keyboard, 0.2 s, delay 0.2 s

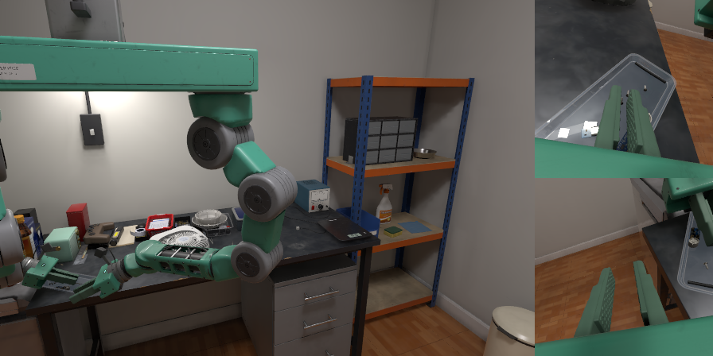R -565 573 762, -88 40 -24, -26 0 96, 26. L -635 609 895, 87 45 21, 24 0 -97, 10. Base. Camera 623, 0 27 96, 100 0 0

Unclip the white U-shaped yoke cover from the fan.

L> f1
